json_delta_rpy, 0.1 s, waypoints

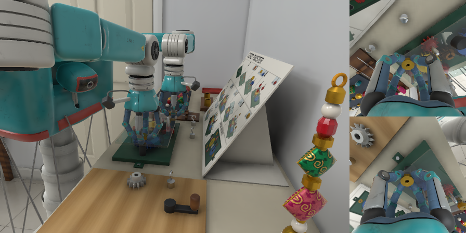R 380 -112 64, 0 1 -100, -19 98 1, 20, tips 0 -20 123, 18 0 122, 0 14 121, -15 0 121. L 403 84 67, 0 0 -100, 31 -95 0, 20, tips 0 17 122, 17 0 123, 0 -16 122, -17 0 123. Base. Camera 595 -604 314, -24 91 -34, 96 27 3

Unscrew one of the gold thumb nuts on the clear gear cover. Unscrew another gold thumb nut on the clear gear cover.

{"right": {"position": {"x": -0.5, "y": -4.6, "z": 0.7}, "rotation": {"roll": -0.3, "pitch": -0.2, "yaw": 17.7}, "grip": 0.04, "thumb": {"thumb_x": 0.0, "thumb_y": 15.9, "thumb_z": -7.7}, "index": {"index_x": -20.0, "index_y": 0.0, "index_z": -10.8}, "middle": {"middle_x": 2.0, "middle_y": -17.1, "middle_z": -11.0}, "ring": {"ring_x": 15.4, "ring_y": 0.0, "ring_z": -8.8}}, "left": {"position": {"x": 0.4, "y": 0.4, "z": 2.5}, "rotation": {"roll": -0.1, "pitch": -0.4, "yaw": 17.2}, "grip": 0.05, "thumb": {"thumb_x": 0.0, "thumb_y": -13.4, "thumb_z": -7.5}, "index": {"index_x": -21.0, "index_y": 1.0, "index_z": -12.3}, "middle": {"middle_x": 0.0, "middle_y": 18.5, "middle_z": -10.5}, "ring": {"ring_x": 20.5, "ring_y": 1.0, "ring_z": -12.4}}, "base": {"forward": -0.2, "left": 0.0, "turn_left": 0.0}}
